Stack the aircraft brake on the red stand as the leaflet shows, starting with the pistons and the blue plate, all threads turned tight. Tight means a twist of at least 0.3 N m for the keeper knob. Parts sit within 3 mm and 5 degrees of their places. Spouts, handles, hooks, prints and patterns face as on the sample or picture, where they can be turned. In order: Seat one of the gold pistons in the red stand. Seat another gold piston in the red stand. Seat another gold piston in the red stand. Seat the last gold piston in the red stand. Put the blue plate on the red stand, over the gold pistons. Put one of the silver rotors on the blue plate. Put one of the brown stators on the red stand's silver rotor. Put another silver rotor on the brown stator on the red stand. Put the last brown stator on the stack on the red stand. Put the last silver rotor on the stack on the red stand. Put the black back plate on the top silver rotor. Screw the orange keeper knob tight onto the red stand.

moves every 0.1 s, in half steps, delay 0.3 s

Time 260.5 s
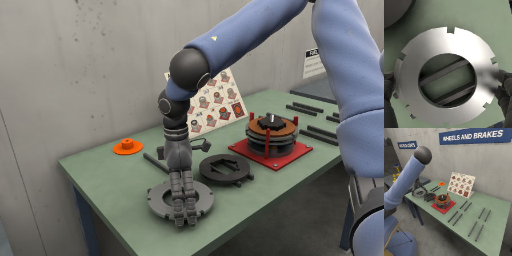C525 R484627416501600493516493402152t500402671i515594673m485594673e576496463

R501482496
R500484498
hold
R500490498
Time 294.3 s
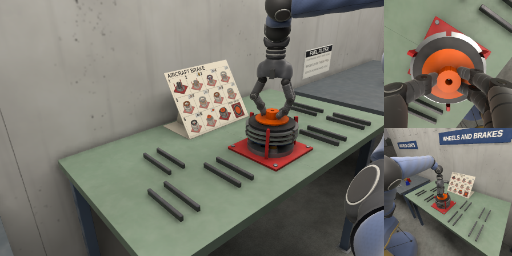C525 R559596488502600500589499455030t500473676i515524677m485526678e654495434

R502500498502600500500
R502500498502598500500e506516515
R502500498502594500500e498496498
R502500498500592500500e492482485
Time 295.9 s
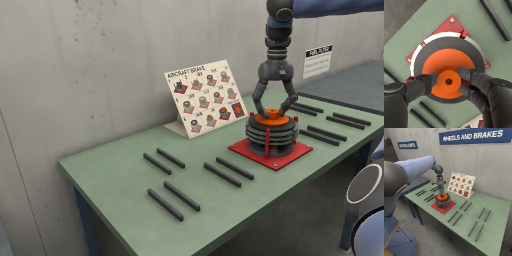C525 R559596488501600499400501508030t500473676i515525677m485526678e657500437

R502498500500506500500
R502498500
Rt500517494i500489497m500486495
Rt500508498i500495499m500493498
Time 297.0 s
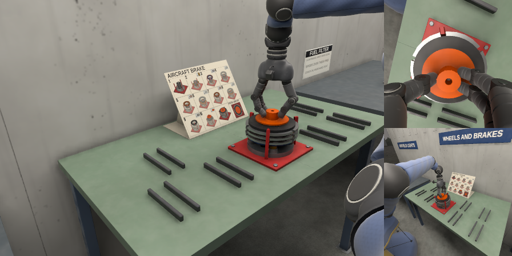C525 R559596488501600500415501553034t500470676i515527677m485528678e657502439

Ri500506500
Rt500498501i500501501
R506496499505500507500i500499501e526508484
R512492500511500519500e559514456
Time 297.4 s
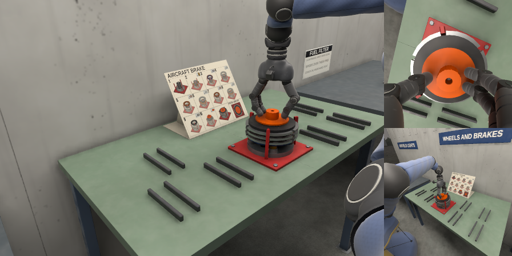C525 R560596488501600500415501552056t500461676i515539677m485538678e657502439

R512492498509500519500e557516458
R506500497505500509500
R495506495
R490504487
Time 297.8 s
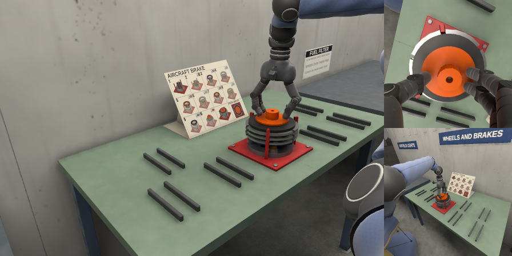C525 R560596489495600503415494552062t500457677i515542678m485541678e663503434

R483504478
R474504473
R460504473
R447504479t500499500
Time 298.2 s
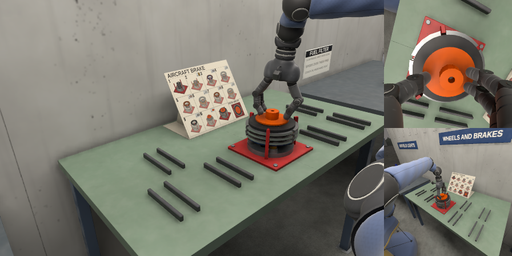C525 R560595487492600505415490552062t500457677i515542678m485541678e666503432

R435504496
R429504515
R438504538
R455504558
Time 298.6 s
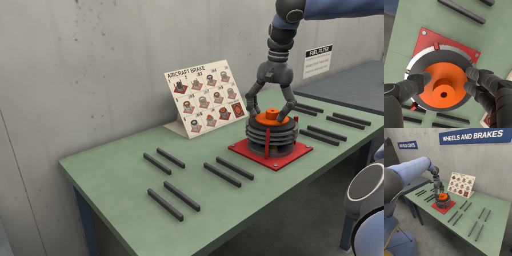C525 R553596483492600505415491552061t500458676i515542678m485541678e661503435

R483502571e473504526
R510502573e492508513
R538502562t500499501e516514502
R560502545e535516489
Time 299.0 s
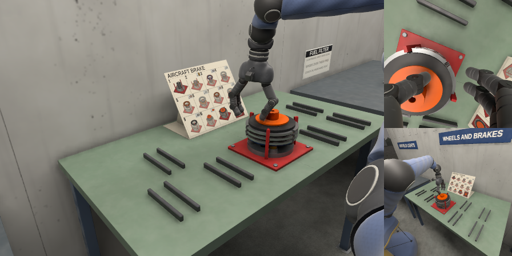C525 R540596490493600505415491552062t500457676i515542678m485541678e649501444

R571502519e551516477
R576502494e562518466
R568504467e565516459
R553504445
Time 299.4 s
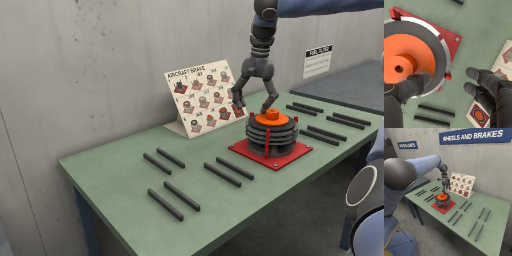C525 R545596503492600504415491552061t500458676i515542678m485541678e650501444

R527504430t500497501
R500504423t500496501
R471504429t500495501
R448504442
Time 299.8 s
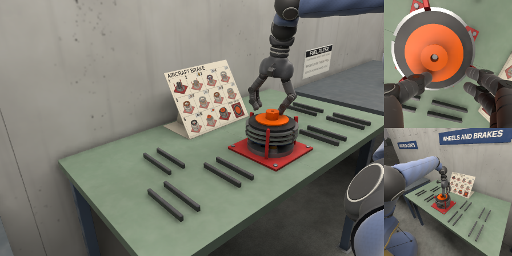C525 R560596498491599505415490552060t500459676i515542678m485541678e662503435

R431504467t500495501
R424504492t500495501
R430504521e444496548
R441504546e447500543
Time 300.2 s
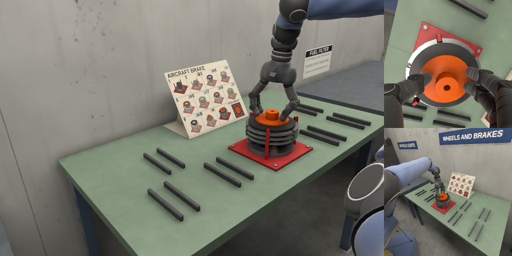C525 R555596484492599506415490552061t500458676i515542678m485541678e663503433

R466504563e463506537
R492504574t500501500e479510527
R521504570t500501500
R546504559t500502500
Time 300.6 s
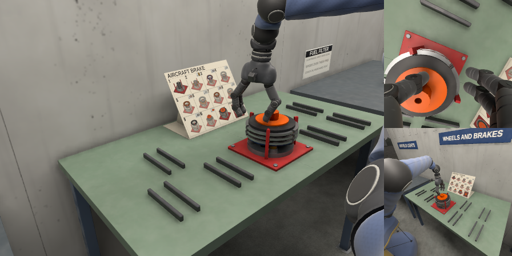C525 R541596488493600505415491552066t500453677i515542678m485541678e650500442

R565504536t500502500
R574504512
R573504484t500502500
R565504457e565514455
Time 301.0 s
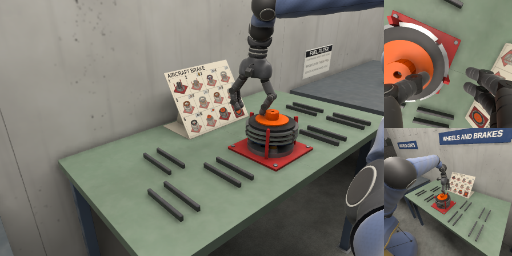C525 R545596503492600504415491553064t500454677i515542678m485541678e648500445

R542502436e557510456
R518502425t500497501
R488504425t500496501
R463504432
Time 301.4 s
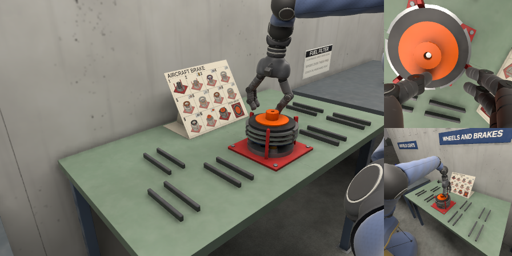C525 R559596500491600505415490552059t500460676i515542678m485541678e660502436

R441504453t500495501
R426504475t500495502
R424504504t500495501
R431504529t500496501e444496548
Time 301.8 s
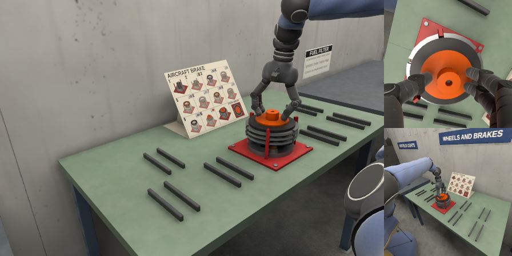C525 R558596486492599506415490552059t500460676i515542678m485541678e664503432

R450504553e453502540
R475504570e468508532
R504504574t500501500e489512522
R531504569e511514509
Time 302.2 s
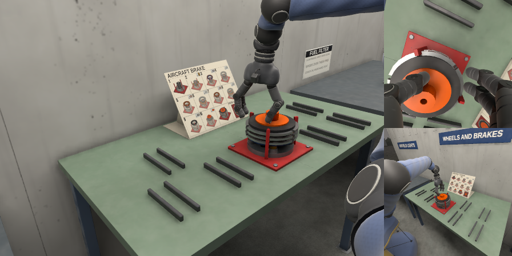C525 R545596485493600505415491552064t500455677i515542678m485541678e652500441

R555504549t500501500
R570504529t500501500
R575504500t500501501
R573504474t500501501
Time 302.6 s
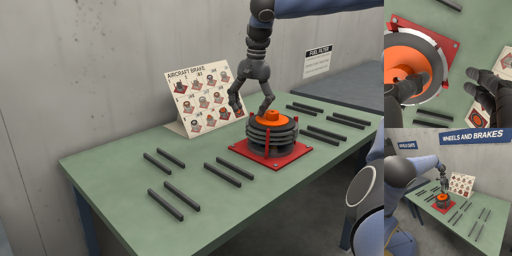C525 R543596501492600504415491552064t500455677i515542678m485541678e647499445

R556504450
R536504433
R506504425t500496501e535508471
R480504424
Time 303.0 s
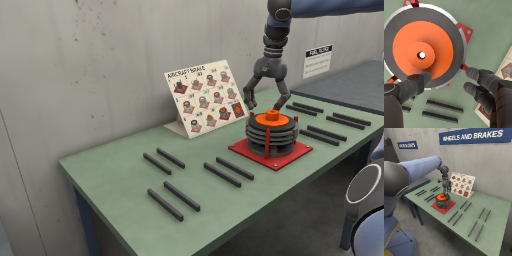C525 R557597502492600505415490552060t500459677i515542678m485541678e658501438

R453504438t500495501
R434504458
R426506488t500495500
R425506514
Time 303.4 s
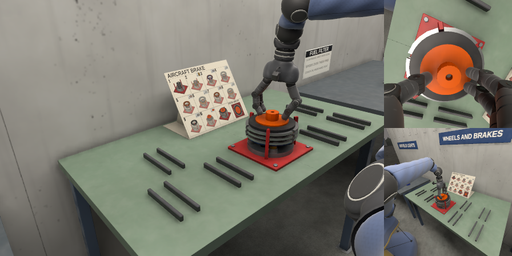C525 R559596487492599506415490552060t500459677i515542678m485541678e664502431

R439504540
R457504560
R485504571t500501500e475506527
R514504573t500502500e494508513
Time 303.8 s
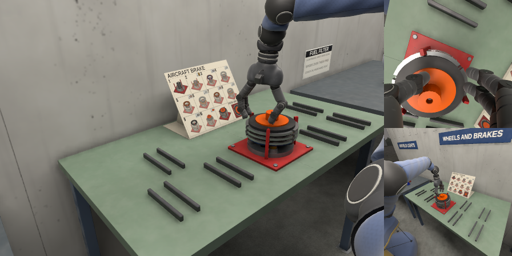C525 R547597484492600505415491552064t500455677i515542678m485541678e654500439

R540504561
R560502545t500502500
R573502519t500502501
R576502492t500502501
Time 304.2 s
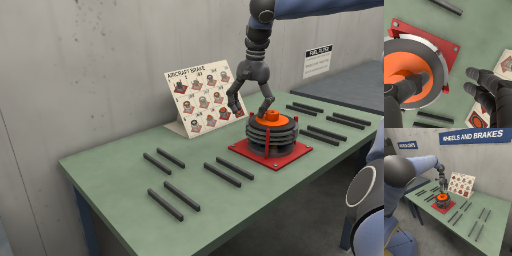C525 R540597497493600504415492552065t500454676i515542678m485541678e646499444

R566504463
R551504441
R530504436t500497501e546508464
R508504440t500496501
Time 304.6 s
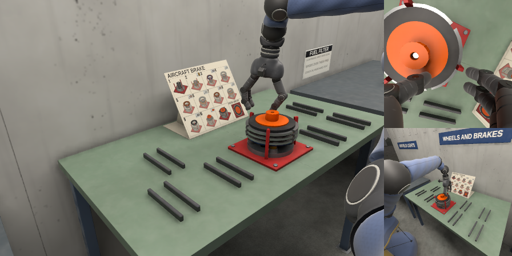C525 R553597504492600504415491552061t500458676i515542678m485541678e655501439

R494502450t500495501
R487500463t500494501
R489498481495500493500
R494500499488500483500t500496500
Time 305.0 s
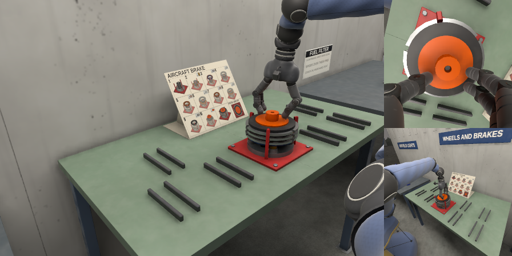C525 R562597492491599506415490552058t500461676i515542678m485541678e664502431

R493500505490500485500t500499500
Rt500501499
Rt500502499
R504496497500500500500
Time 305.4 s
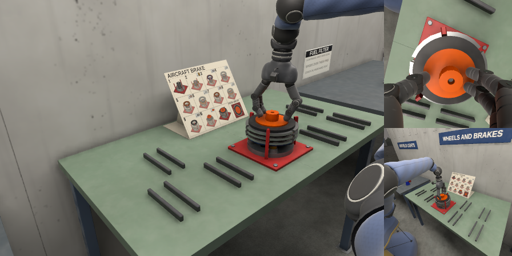C525 R560597487496600503415495552064t500455677i515542678m485541678e658497432

Rt500501500
R501496496505500507500
R505492493511500519500
R509494495510500517500
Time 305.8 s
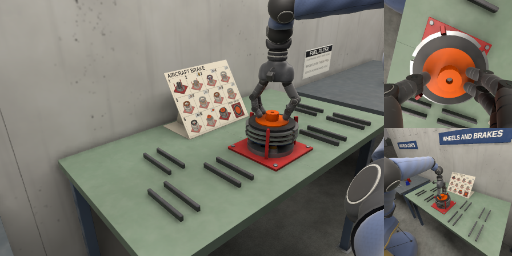C525 R560597488501600500415501552062t500456676i515542678m485541678e655496433

R505502495
R495508493
R490504487
R484504482
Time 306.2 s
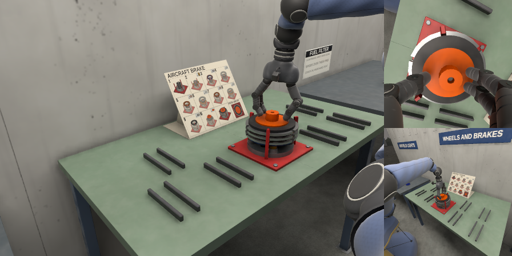C525 R561596488492600505415490552062t500457677i515542678m485541678e665502430

R475504477
R463504477
R451504480
R441504494e466502535
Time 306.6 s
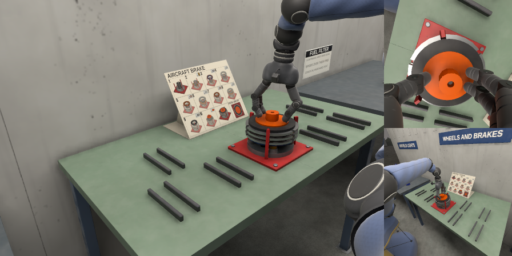C525 R559597486492600505415491552062t500457676i515542678m485541678e664502431

R435504511t500500501e457500542
R441504530e455502542
R454504546e461504539
R471504558t500503500e472510534
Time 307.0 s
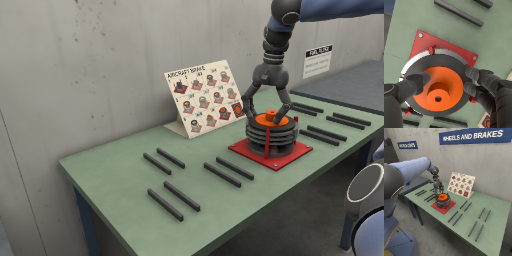C525 R549597483493600505415491552063t500456676i515542678m485541678e658500436

R490504566e485512526
R514504563t500503500e504514514
R536504556t500503500e519516504
R552504540e535516491
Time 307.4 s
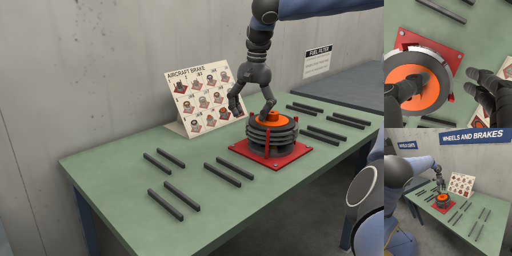C525 R540597490493600504415492552064t500455677i515542678m485541678e647498443

R564504524e546516482
R567502503t500497501e553516473
R566502483t500495502e558514466
R555502460t500493502e556512462
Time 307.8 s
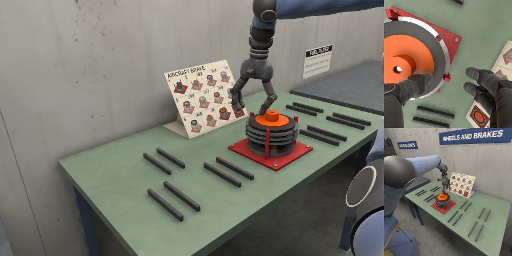C525 R546597503492600504415491552058t500461676i515542678m485541678e648499443

R543504446t500491502e552512463
R524504440t500491502e541512470
R509504444t500490501e528510482
R498502454t500490501
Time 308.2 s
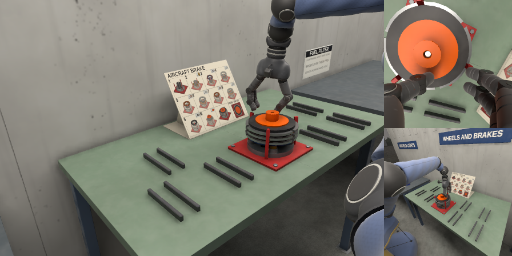C525 R559597501491600505415490552056t500463676i515542678m485541678e659500435

R491500465t500491501
R489498481495500495500t500493501
R489500493490500485500t500496500
R490500499490500485500t500504499
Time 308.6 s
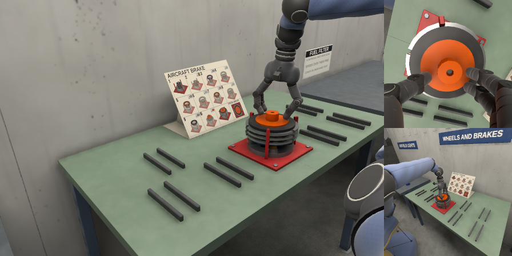C525 R561597490492600506415490552062t500457677i515542678m485541678e664501430

R494498499495500493500t500506499
hold
hold
hold
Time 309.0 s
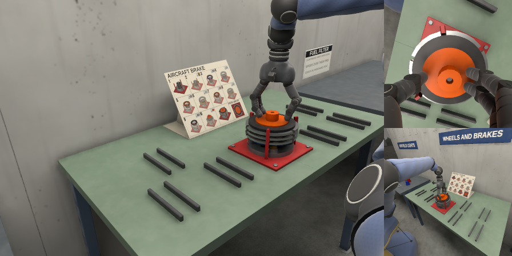C525 R560597488500600500415500552067t500452677i515542678m485541678e656496432

hold
R500498498
R498500498
hold
hold
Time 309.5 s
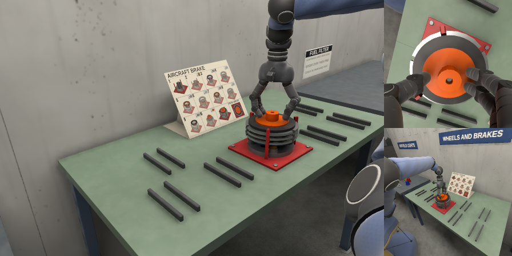C525 R560597488500600500415500552062t500457677i515542678m485541678e655495432

hold
Rt500506500i500494500m500494500
Rt500512500i500488500m500488500
Rt500512500i500488500m500488500
Rt500512500i500487500m500488500
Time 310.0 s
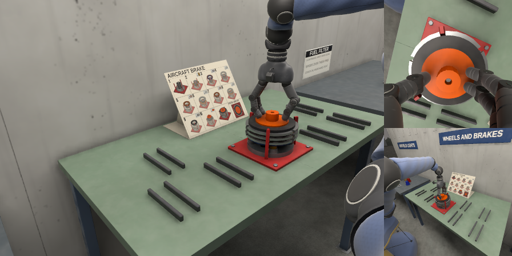C525 R559597488500600500415500552062t500457677i515542678m485541678e655495433

Rt500508500i500492500m500493500
Rt500505498i500496498m500497499
Rt500512496i500493497m500494498
Rt500519493i500487495m500488496
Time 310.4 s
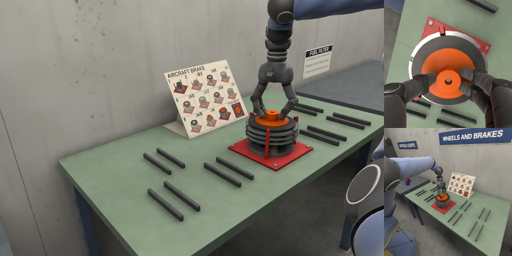C525 R559597488500600500415500552041t500468677i515531678m485531678e655495433

R500496498500512500500m500488496
R500496498500546500500t500520493i500485496m500486496
R498496498500566500500
R498494498500546500500
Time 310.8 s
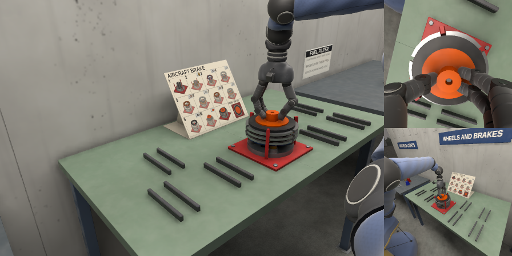C525 R560598488500600500415501552033t500471676i515526677m485526677e655496433

Rt500520493
hold
hold
R502496498500522500500t500522492m500483495e498502502
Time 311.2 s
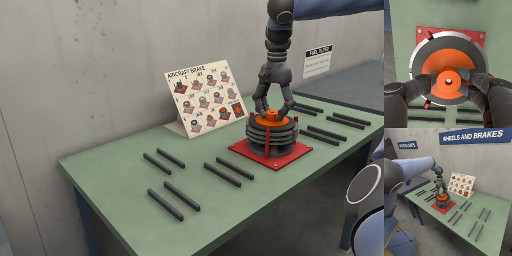C525 R559598488500600499436501577031t500472676i515524677m485526678e656498435

R502496498500538500500t500524491i500485495m500482494
R502496500500528500500m500480494
Rt500523491m500479493
hold
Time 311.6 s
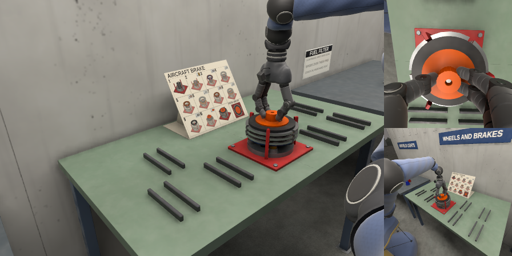C525 R559598488500600499441501581030t500472676i515523677m485526678e656498435

hold
Rt500512496i500494498m500489497
Rt500499500i500499500m500499500
Rt500498500i500502500m500501500
Rt500498500i500503500m500503500
Rt500497500i500504500m500504500
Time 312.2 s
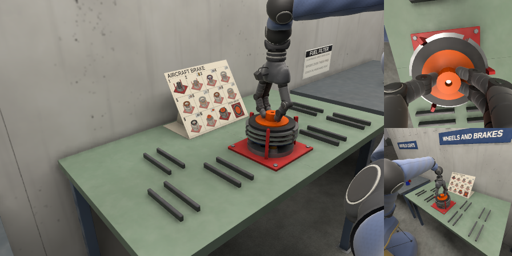C525 R559598488500600499450501587030t500473676i515522677m485527678e656498435

Rt500493500i500511500m500508500
R502496498t500486500i500518500m500511500
Rt500489500i500518500
Rt500494500i500509500
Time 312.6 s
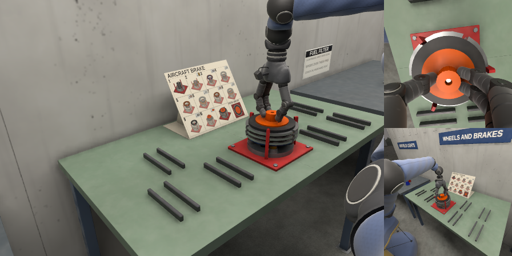C525 R559597488500600499452501588037t500469676i515526678m485531678e656498435

Ri500502500
R500482498
R500454498
R499424496i500499500
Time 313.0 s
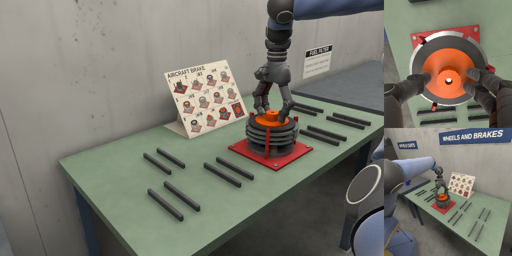C525 R559597488500600499452501588062t500458676i515543678m485541678e656498435

R501402496
R502400498
R502410498e470452458
R500438498
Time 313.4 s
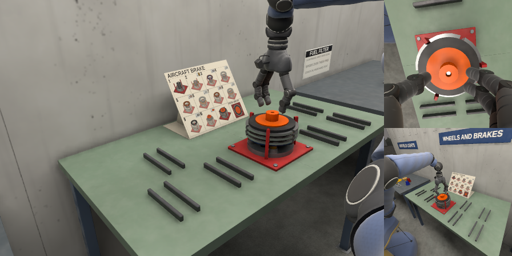C525 R559586488500600499452501588061t500458676i515542678m485541678e654494431

R500470498
hold
hold
hold
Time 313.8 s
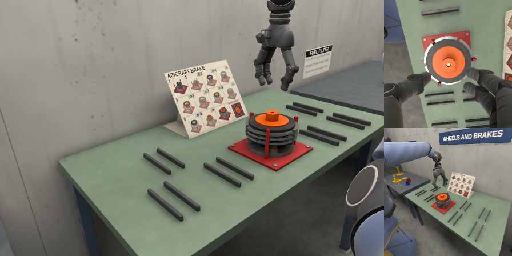C525 R559570488500600499452501588061t500458676i515542678m485541678e649484422

hold
hold
R502496498
hold
